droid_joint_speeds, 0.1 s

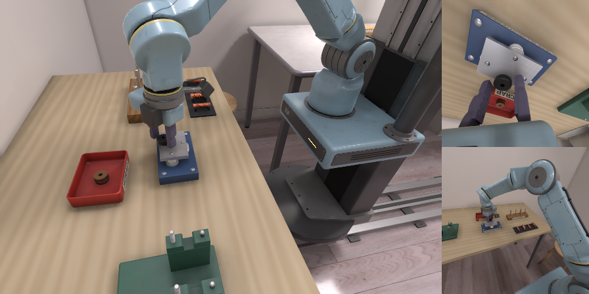R joints -13 43 19 80 -34 70 -25, 606 240 67, 0 0 -100, -64 76 0, 37. Torso joints 412. Base. Camera 609 643 384, -20 -74 -64, -97 23 4

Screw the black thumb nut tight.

[0.30, -0.02, 0.44, 0.17, -0.33, -0.03, -1.82, 0.48, -0.001, 0.000, 0.000, 0.00]
